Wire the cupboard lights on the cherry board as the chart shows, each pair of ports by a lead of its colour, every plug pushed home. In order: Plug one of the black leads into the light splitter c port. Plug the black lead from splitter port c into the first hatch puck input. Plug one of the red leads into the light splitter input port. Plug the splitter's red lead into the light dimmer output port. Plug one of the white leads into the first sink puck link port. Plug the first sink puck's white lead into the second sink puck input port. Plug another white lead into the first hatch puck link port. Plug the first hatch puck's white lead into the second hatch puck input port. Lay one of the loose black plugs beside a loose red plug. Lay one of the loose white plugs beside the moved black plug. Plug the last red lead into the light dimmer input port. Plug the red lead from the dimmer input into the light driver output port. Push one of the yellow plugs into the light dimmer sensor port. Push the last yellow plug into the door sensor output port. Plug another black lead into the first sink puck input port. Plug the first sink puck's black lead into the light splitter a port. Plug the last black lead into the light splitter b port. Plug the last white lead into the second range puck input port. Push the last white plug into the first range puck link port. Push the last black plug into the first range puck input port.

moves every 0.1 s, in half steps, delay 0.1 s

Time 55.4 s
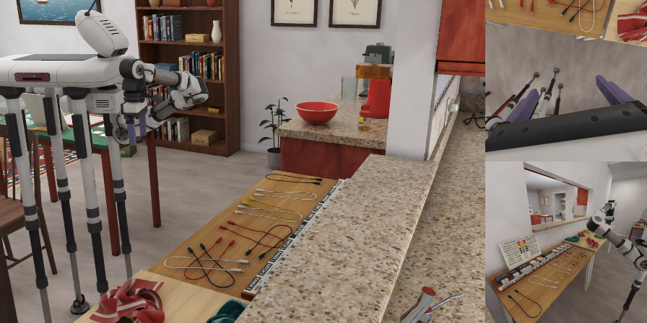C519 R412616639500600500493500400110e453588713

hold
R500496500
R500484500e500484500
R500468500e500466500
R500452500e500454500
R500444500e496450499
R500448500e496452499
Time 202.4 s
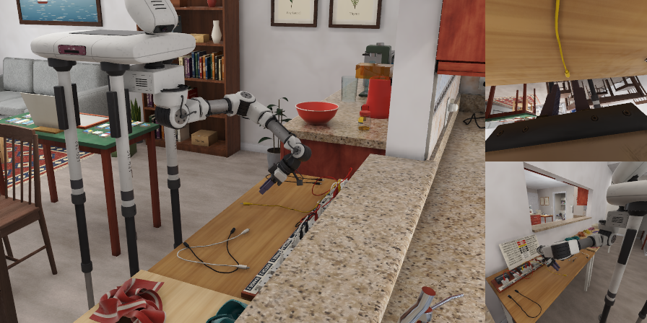C519 R515695714431572506491500400024e499615770

R500504500
hold
hold
hold
R486508500
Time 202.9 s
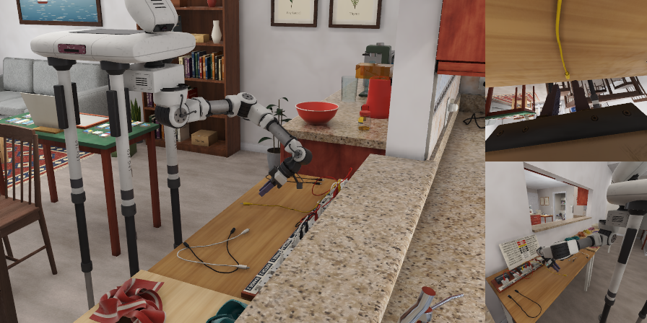C519 R515696714430571506492500400024e499615769

R469522501500502500500
R445540502500504500500
R431552504500504500500
R441546501500504500500
R467532501500504500500
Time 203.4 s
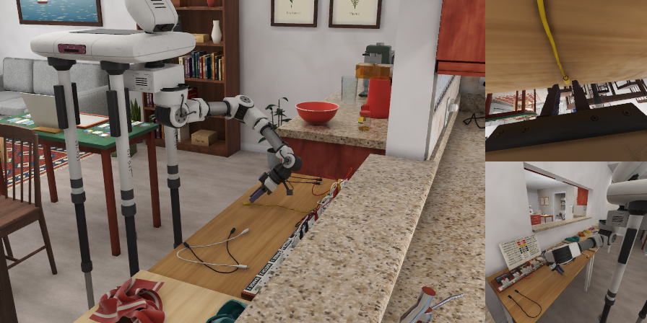C519 R503704714430571508489500401024e496619772

R488518500
R496512501e502502498
R500506500e505498497
R500504500
hold
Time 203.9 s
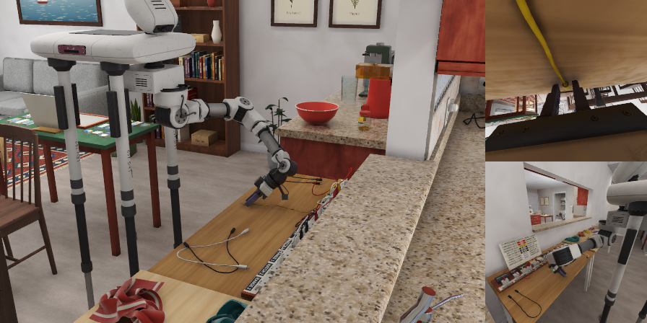C519 R501708715430571509488500401024e495621772

R500504500500500500500
hold
R500504500500500500476
hold
hold
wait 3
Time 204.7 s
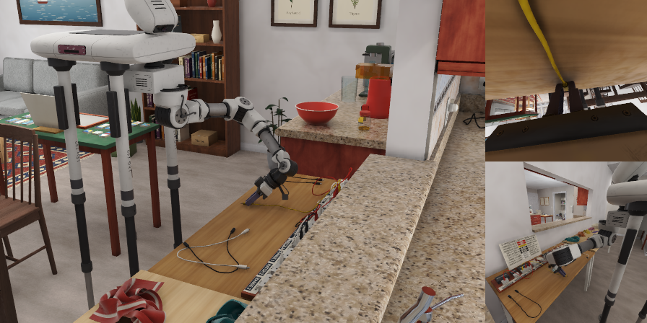C519 R501708715430571509488500401011e495621772

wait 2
R500492498
R502478500500500498500
R512458504496502487500
R527442508492506474500
R556426517490508462500
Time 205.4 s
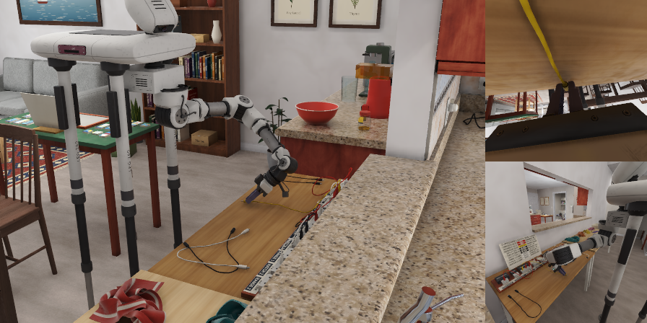C519 R502704715432573508487500401011e494618774

R583418525488508456500e463424533
R605424530487508454500e466432525
R616436534487508454500e466452523
R626448537487508454500e471470518
R632456540487508452500e473486518
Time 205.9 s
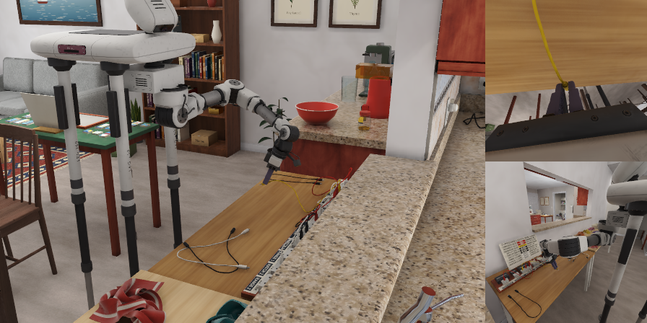C519 R520687720460592504480495402011e486602781

R634468538487508452500e480500515
R636474539485508451500e484506512
R640484537485508451500
R640490539487508452500
R640498537487508452500e499546504
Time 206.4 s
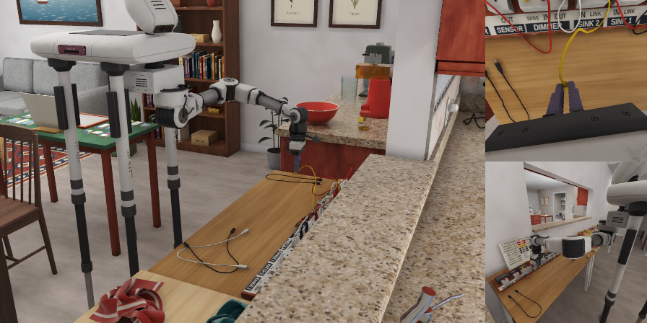C519 R557677730504600491470493405011e482602785

R640508535487508450500e506552499
R639522533485508449500e509568493
R631536530485508449500e510580489
R608546520487508452500
R579550510489506452500
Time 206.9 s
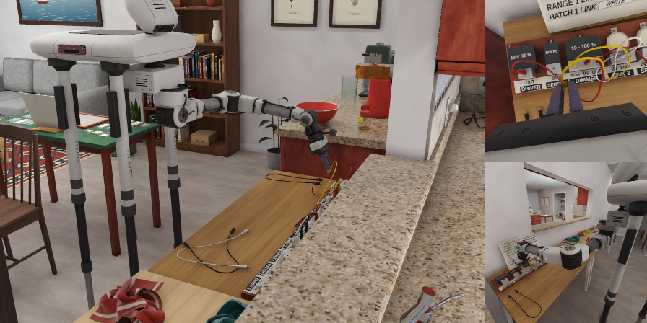C519 R592680738542588477460495408011e484617783

R548544501490506462500
R527536498492504473500
R513522496
R505514497497500493500
hold
